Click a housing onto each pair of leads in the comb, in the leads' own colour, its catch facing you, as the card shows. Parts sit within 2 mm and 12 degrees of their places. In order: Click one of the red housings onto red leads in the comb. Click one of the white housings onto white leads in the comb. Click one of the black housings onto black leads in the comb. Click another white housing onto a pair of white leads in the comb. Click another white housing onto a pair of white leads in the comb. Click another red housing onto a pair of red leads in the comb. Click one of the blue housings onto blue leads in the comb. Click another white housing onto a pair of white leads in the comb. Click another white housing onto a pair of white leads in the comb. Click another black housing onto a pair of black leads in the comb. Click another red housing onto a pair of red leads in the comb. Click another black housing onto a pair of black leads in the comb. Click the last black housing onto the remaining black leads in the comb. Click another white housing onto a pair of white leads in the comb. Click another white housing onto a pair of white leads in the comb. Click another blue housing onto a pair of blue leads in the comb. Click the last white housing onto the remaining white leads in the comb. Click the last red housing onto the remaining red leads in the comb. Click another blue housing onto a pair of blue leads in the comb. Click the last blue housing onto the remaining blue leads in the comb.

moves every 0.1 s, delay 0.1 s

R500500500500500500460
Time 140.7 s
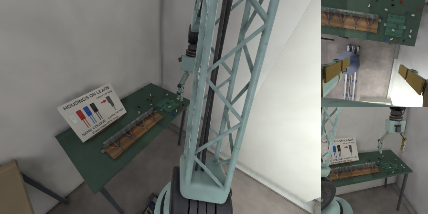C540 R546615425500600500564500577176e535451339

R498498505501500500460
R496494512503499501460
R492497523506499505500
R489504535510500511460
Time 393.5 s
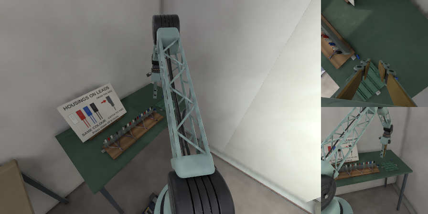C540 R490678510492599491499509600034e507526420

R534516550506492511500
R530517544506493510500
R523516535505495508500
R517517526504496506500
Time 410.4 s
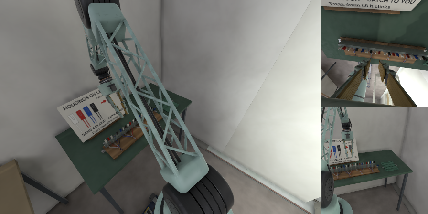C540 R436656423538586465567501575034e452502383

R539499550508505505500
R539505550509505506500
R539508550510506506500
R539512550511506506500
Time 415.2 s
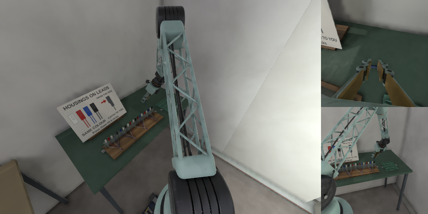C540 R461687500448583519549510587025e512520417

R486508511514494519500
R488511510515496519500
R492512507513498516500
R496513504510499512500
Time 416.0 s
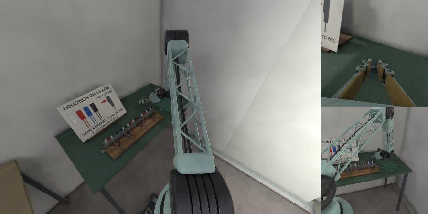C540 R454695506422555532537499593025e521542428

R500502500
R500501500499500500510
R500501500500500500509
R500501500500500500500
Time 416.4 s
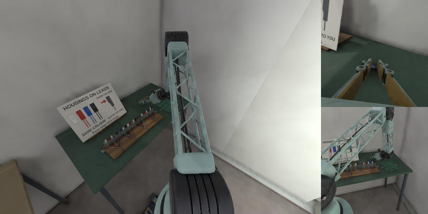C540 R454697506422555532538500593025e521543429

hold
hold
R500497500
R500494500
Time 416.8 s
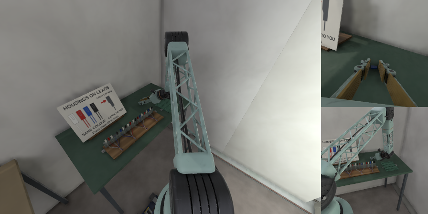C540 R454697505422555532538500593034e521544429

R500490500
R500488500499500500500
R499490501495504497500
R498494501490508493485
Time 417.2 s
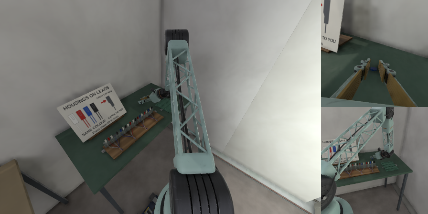C540 R454693506422555532538500593034e521541428

R496497501486512489500
R496497503484515486500
R496497503484517485500
R496497502486518485500
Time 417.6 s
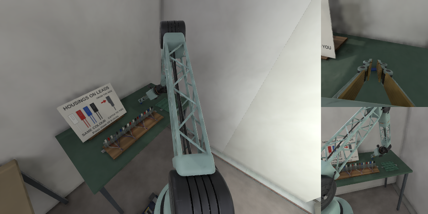C540 R453692506434568532552511585019e513530423

R497498501490519486500
R497498501493520486500
R497498500495521487500
R497498500497524487500
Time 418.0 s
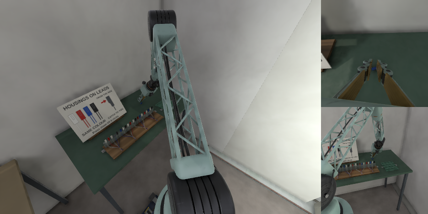C540 R452691507455583534573512567019e501521416

R498499499500527487500
R498499497501523489500
R499501496501515492500
R500500500502509495500
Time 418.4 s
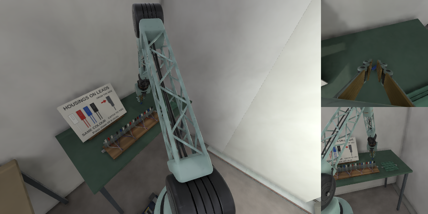C540 R451690506480589542592502539019e487516410

R499499499502507496500
R499499499503507497500
R499500499503507497500
R499501500503507498500
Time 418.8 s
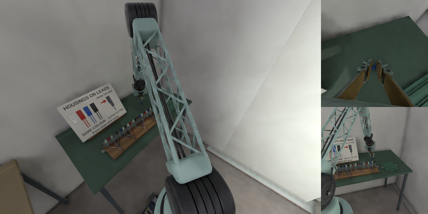C540 R451690506490589545596497529019e481516408

R499500499502507498500
R501500498502508497500
R500500497505512496500
R498501496508517495500
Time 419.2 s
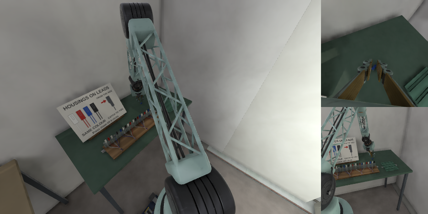C540 R451690506497587549598494519019e476516406

R498500496511520495500
R499501495513519496500
R500501495515518497500
R500501495516517499500
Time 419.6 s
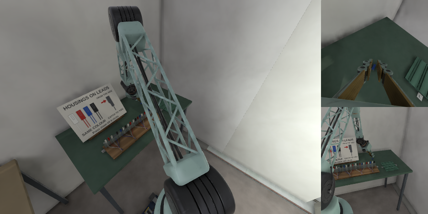C540 R451690505513580558599489493019e465519403

R500501495518516500500
R500502495518513501500
R499502496516510501500
R499502496512507501500
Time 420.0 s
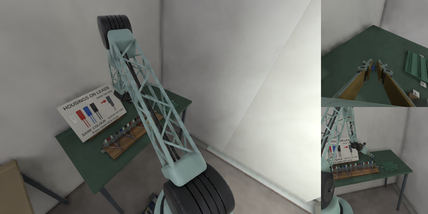C540 R451690503526566571595495470019e454526401

R500502498508505500500
hold
hold
R501500500501501500500
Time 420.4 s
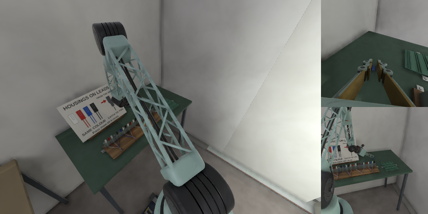C540 R450690502530558576593500463019e448531401

hold
hold
R500501500
R499506500500498499500
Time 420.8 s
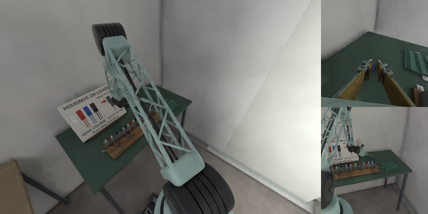C540 R451690502530557576593501462019e448532401

R499512500500497499500
R500514500
R500512500
R500508500
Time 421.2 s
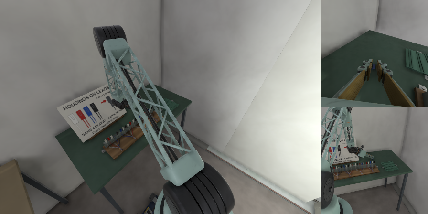C540 R450694502529557577594500465019e447535403

R500506500
R500503500
R500502500500499500481
hold
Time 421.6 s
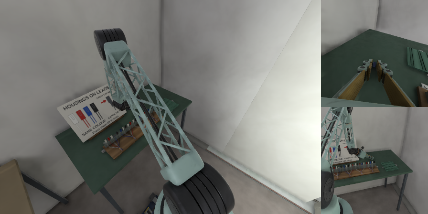C540 R450697502529557577594500465019e447537404

hold
hold
hold
hold
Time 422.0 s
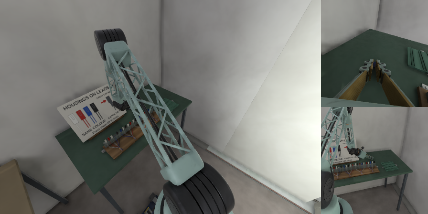C540 R450697502528557577594500466010e447537404

R500499500
R500497500
R500493499
R499486496499500501500
R497479491497498502500
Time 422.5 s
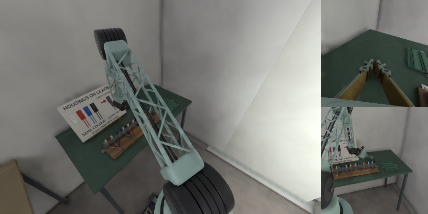C540 R450696502528557577594500466010e447536403

R495473481492494505500
R494471471487490509500
R493474464483488513500
R492479462481486515500
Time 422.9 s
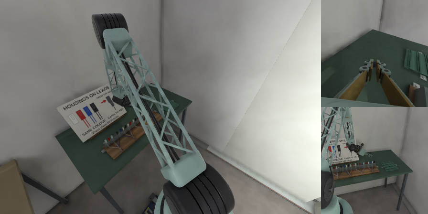C540 R448686495519564574596503472010e453521398

R490482457479485514500
R488481450476484511500
R485482444474482507500
R484484442473481503500
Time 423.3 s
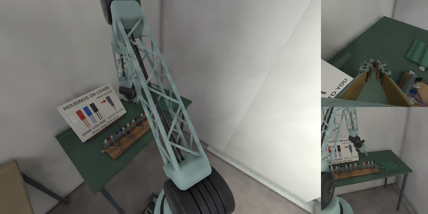C540 R444677477494581558598515489010e468499389

R483487442473480501500
R480487443473479501500
R476488445474479501500
R478492445475478499500
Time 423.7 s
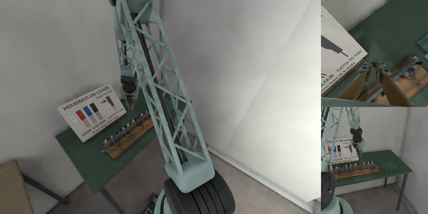C540 R437672454483595525598515510010e476487382

R479494446476478495500
R480496449478478491500
R480497451481478487500
R480499453484478485500
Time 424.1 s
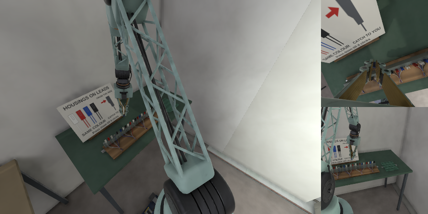C540 R428669432487599491593515534010e471488380

R481501454486479482500
R481502455487479481500
R482503458488480481500
R484505462489482483500
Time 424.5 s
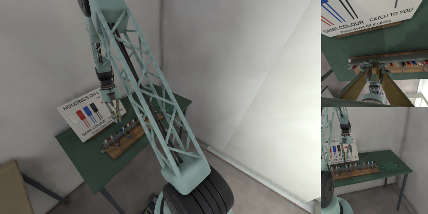C540 R421668413515595472581505558010e452496376

R488507468489486486500
R490508474490489489500
R493508481492493493500
R496508487494496496500
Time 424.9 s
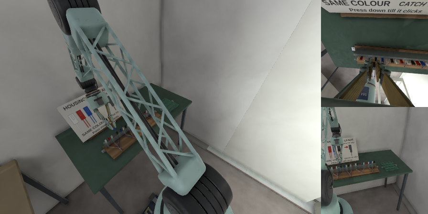C540 R415670399539586466567499574010e435507373

R498506493
hold
hold
R500501501500500500500
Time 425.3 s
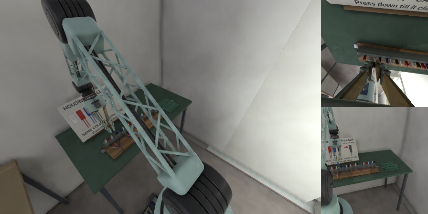C540 R414672396544582463564500577010e430512373

hold
R500500500
R500502499501499500500
R500506499502498500500
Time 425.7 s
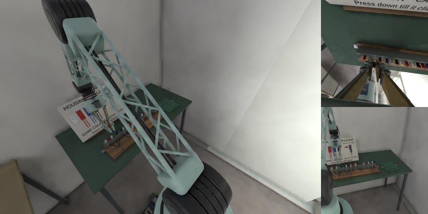C540 R414673396544582463564500577010e430512373

R500508499
R501508500501499499500
R501507500
R500507500
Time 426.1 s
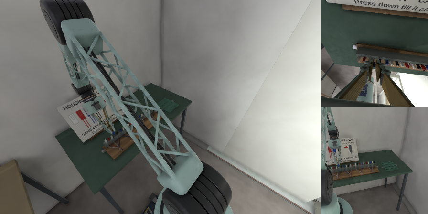C540 R414675396545582465563498578010e429513373

R500505500
hold
hold
hold
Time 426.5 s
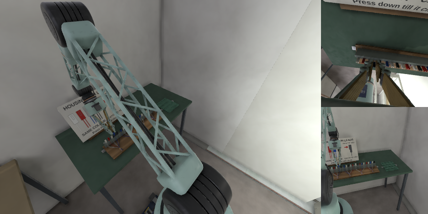C540 R414677396545582465563498578010e428515374

R500504500
R500509500
R500513500
R500514500
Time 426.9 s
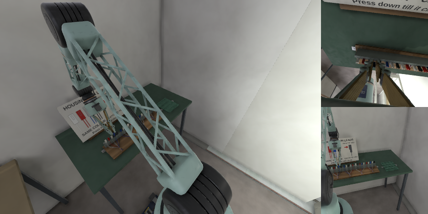C540 R414678396545582465563498578010e427516374

R500512500
hold
hold
R500502500
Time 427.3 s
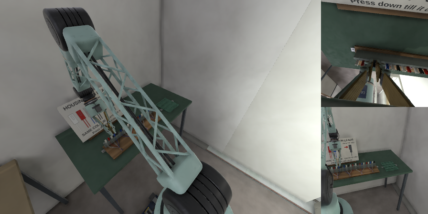C540 R414681396546581465563498578010e426519375

R500499500
R500498500
hold
hold
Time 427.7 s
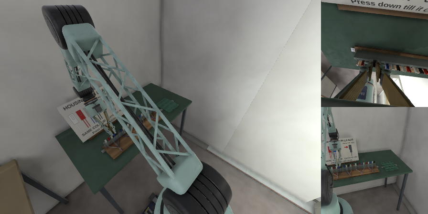C540 R414680396545583466563498578010e427517374

R500498500499500500510
R500498500500500500504
hold
hold
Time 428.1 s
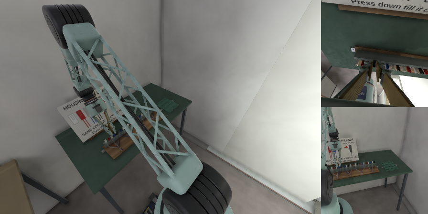C540 R414680396545583466563499578017e427516374

R500500500
hold
R500498500
R500496500
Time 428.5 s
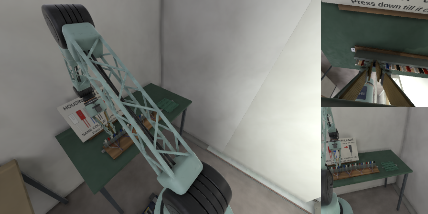C540 R414680396545583466563498578013e427516374

R500492500
R500488500
R501482501
R503475504
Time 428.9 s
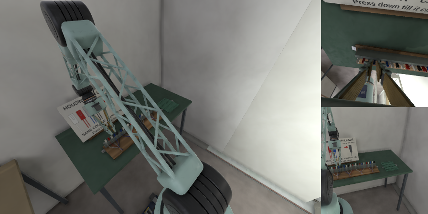C540 R414676396545583466563498578014e428514373

R509467509501500502500
R517460516504500505500
R524457520507501509500
R526460523509501512500
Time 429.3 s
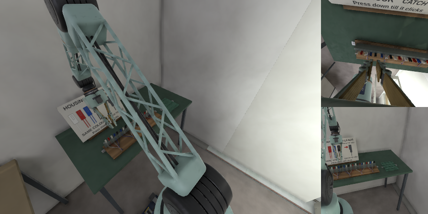C540 R419662400540586469563498578014e436503370

R528463525511500514540
R530465527512500515540
R532465528513500515540
R532469527512500514540
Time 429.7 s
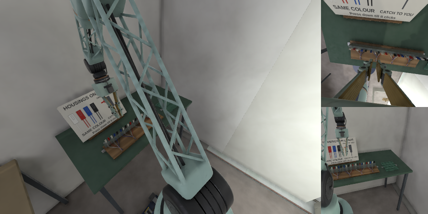C540 R431647411521596483564500577021e458481363

R529473525511500513540
R523479521509501510540
R518484516507501507540
R512490511505500504540
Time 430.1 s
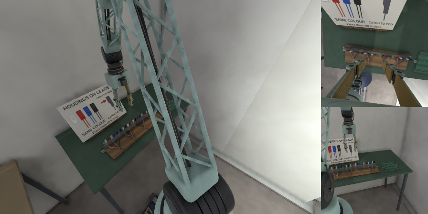C540 R442637420503600496565501576077e478467355

R509494508503500502540
R503497504501500501540
R501499501500500500540
R500500500500500499540
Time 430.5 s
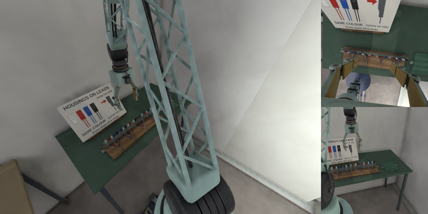C540 R445635423499600500564501576135e484464353

R500501500500500499534
hold
hold
hold
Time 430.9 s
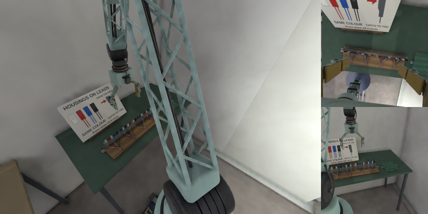C540 R445635423500600500564500577176e484464353

hold
hold
hold
hold
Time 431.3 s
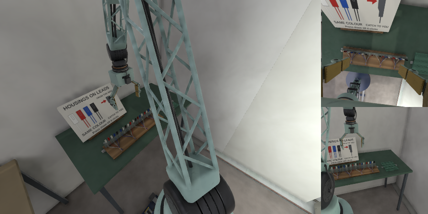C540 R445635423500600500564500576176e484464353

hold
hold
hold
hold
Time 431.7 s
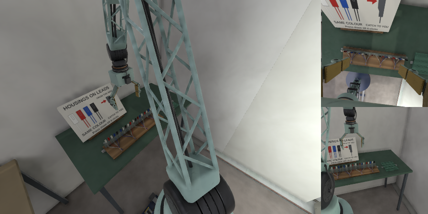C540 R445635423500600500564500576176e484464353

done
